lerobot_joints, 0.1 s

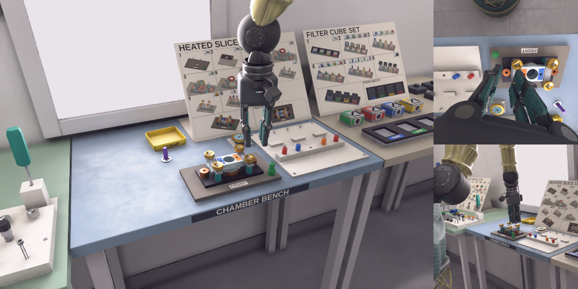R joints 149 15 -7 130 -28 -19 70, 549 -334 99, 0 0 -100, 84 55 0, 26. Torso joints 602. Base. Camera 298 285 440, 44 -76 -48, -87 -49 -2
{"j1.pos": 148.6, "j2.pos": 14.8, "j3.pos": -6.8, "j4.pos": 129.6, "j5.pos": -28.3, "j6.pos": -19.3, "j7.pos": 70.2, "grip.pos": 24, "t1.pos": 602.5, "forward.pos": 0.0, "left.pos": 0.0, "turn_left.pos": 0.0}

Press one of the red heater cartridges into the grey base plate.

{"j1.pos": 149.7, "j2.pos": 19.7, "j3.pos": -6.9, "j4.pos": 130.2, "j5.pos": -39.8, "j6.pos": -21.1, "j7.pos": 57.4, "grip.pos": 24, "t1.pos": 602.5, "forward.pos": 0.0, "left.pos": 0.1, "turn_left.pos": 0.0}
